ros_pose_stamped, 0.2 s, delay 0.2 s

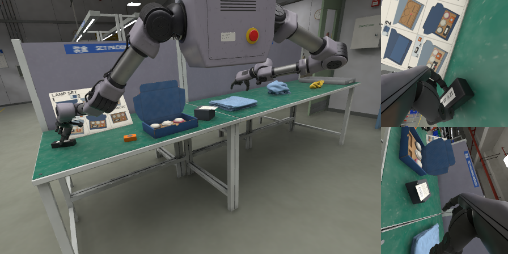R 436 -360 201, 62 -23 -75, 56 79 23, 56, tips 15 -2 124, 25 95 126, 5 43 74, -11 40 66, -27 37 59. L 521 701 30, 2 48 -88, -100 7 1, 21, tips 14 -20 124, 22 -69 125, 5 -43 72, -11 -40 63, -27 -38 58. Base. Camera -666 385 410, 89 -32 -33, -36 -93 -7
right_pose: {position: {x: 0.4357, y: -0.3595, z: 0.2008}, orientation: {x: 0.320, y: 0.878, z: -0.001, w: 0.356}}
right_gripper: {position: 0.0557}
right_thumb: {thumb_x: 0.0146, thumb_y: -0.0018, thumb_z: 0.1241}
right_index: {index_x: 0.0249, index_y: 0.0947, index_z: 0.1256}
right_middle: {middle_x: 0.0050, middle_y: 0.0431, middle_z: 0.0740}
right_ring: {ring_x: -0.0113, ring_y: 0.0403, ring_z: 0.0660}
right_little: {little_x: -0.0270, little_y: 0.0374, little_z: 0.0591}
left_pose: {position: {x: 0.5212, y: 0.7006, z: 0.0299}, orientation: {x: -0.659, y: 0.710, z: 0.174, w: 0.176}}
left_gripper: {position: 0.0213}
left_thumb: {thumb_x: 0.0144, thumb_y: -0.0199, thumb_z: 0.1242}
left_index: {index_x: 0.0225, index_y: -0.0691, index_z: 0.1254}
left_middle: {middle_x: 0.0050, middle_y: -0.0434, middle_z: 0.0715}
left_ring: {ring_x: -0.0114, ring_y: -0.0403, ring_z: 0.0633}
left_little: {little_x: -0.0271, little_y: -0.0379, little_z: 0.0575}
base: {forward: 0.0000, left: 0.0000, turn_left: 0.000}

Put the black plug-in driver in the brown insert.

right_gripper: {position: 0.0563}
right_thumb: {thumb_x: 0.0147, thumb_y: -0.0024, thumb_z: 0.1241}
right_index: {index_x: 0.0242, index_y: 0.0949, index_z: 0.1255}
right_middle: {middle_x: 0.0050, middle_y: 0.0434, middle_z: 0.0735}
right_ring: {ring_x: -0.0114, ring_y: 0.0403, ring_z: 0.0655}
right_little: {little_x: -0.0270, little_y: 0.0375, little_z: 0.0585}
left_pose: {position: {x: 0.5212, y: 0.7006, z: 0.0369}, orientation: {x: -0.659, y: 0.710, z: 0.174, w: 0.176}}
left_gripper: {position: 0.0066}
left_thumb: {thumb_x: 0.0166, thumb_y: -0.0362, thumb_z: 0.1204}
left_index: {index_x: 0.0215, index_y: -0.0514, index_z: 0.1203}
left_middle: {middle_x: 0.0050, middle_y: -0.0435, middle_z: 0.0664}
left_ring: {ring_x: -0.0114, ring_y: -0.0403, ring_z: 0.0582}
left_little: {little_x: -0.0272, little_y: -0.0379, little_z: 0.0547}
base: {forward: 0.0000, left: 0.0001, turn_left: 0.000}
